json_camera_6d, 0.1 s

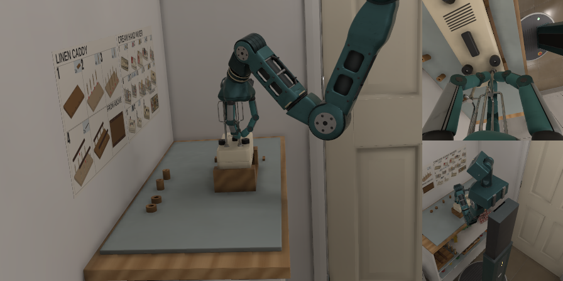R 76 -20 1497, 7 96 26, 55 17 -82, 7, tips 0 -13 151, 10 6 150, -9 5 150. Base. Camera 527, -8 -96 -25
{"arm": {"position": [0.076, -0.020, 1.497], "rotation": [0.831, -0.200, 0.519, 0.551, 0.174, -0.816], "gripper": 0.007, "thumb": [0.000, -0.013, 0.151], "index": [0.010, 0.006, 0.150], "middle": [-0.009, 0.005, 0.150]}, "base": [0.000, 0.000, 0.000]}

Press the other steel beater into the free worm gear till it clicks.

{"arm": {"position": [0.077, -0.013, 1.499], "rotation": [0.830, -0.206, 0.518, 0.551, 0.165, -0.818], "gripper": 0.010, "thumb": [0.000, -0.014, 0.152], "index": [0.012, 0.007, 0.151], "middle": [-0.012, 0.006, 0.151]}, "base": [0.000, 0.000, 0.000]}
